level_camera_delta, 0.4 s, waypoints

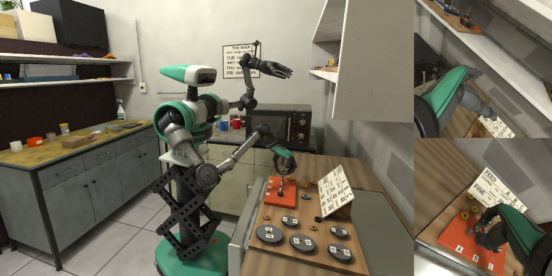R 346 457 975, 0 100 -1, 95 0 -33, 35, tips 15 22 124, 24 71 125, 6 73 125, -10 42 56, -22 42 51. L 399 11 1233, 45 41 -79, -86 -4 -51, 96, tips 15 12 123, 21 -106 124, 4 -106 125, -13 -107 122, -28 -104 102. Base. Camera 1409, -1 28 96, 100 3 0

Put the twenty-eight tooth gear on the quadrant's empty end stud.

R499499510500500500485t501522494i499490498m500487496r500499501l500500500 L499500499
